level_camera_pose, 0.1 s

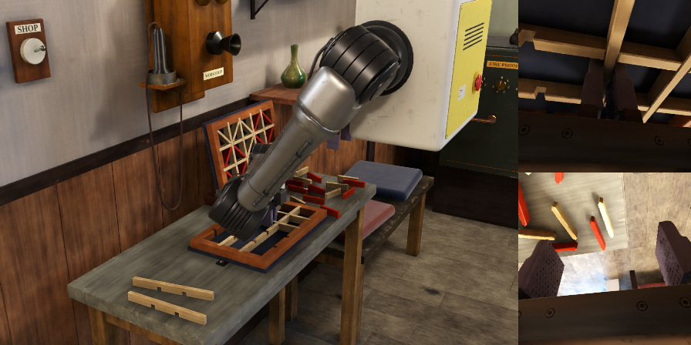R 252 535 1712, 0 100 0, 53 0 85, 94. L 19 641 1355, 0 100 0, 52 0 85, 8. Camera 668, 0 35 94, 100 1 0
R563634678500600500553500585094 L505660589500600500552500585008

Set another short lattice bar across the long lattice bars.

L505660589500600500552500585032
